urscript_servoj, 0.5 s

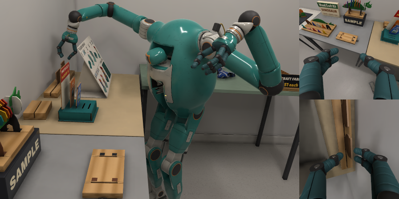R joints 92 100 -86 105 -90 73 -118, 448 -485 162, 23 -16 -96, 79 -55 28, 25, tips 0 -23 146, 12 19 146, -12 20 147. L joints 1 69 59 124 -91 94 -88, 356 466 319, 75 -15 -64, -27 -96 -8, 53, tips 0 36 145, 12 -34 147, -12 -34 146. Torso joints 479. Base. Camera 1036 1022 528, -60 -71 -37, -78 62 7
servoj([1.6115, 1.7526, -1.5076, 1.8393, -1.5745, 1.2690, -2.0669]) # right
rq_move(204) # right
set_thumb([0.000, -0.023, 0.146]) # right
set_index([0.012, 0.019, 0.146]) # right
set_middle([-0.012, 0.020, 0.147]) # right
servoj([0.0125, 1.1961, 1.0372, 2.1674, -1.5905, 1.6384, -1.5272]) # left
rq_move(149) # left
set_thumb([0.000, 0.036, 0.145]) # left
set_index([0.012, -0.034, 0.147]) # left
set_middle([-0.012, -0.034, 0.146]) # left
set_torso([0.479])
set_base([0.000, 0.000, 0.0000])

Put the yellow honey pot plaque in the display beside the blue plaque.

servoj([1.6384, 1.5613, -1.5889, 1.4150, -1.2985, 1.4038, -2.3659]) # right
set_middle([-0.012, 0.019, 0.146]) # right
servoj([0.0134, 1.1967, 1.0417, 2.1678, -1.5883, 1.6399, -1.5265]) # left
rq_move(148) # left
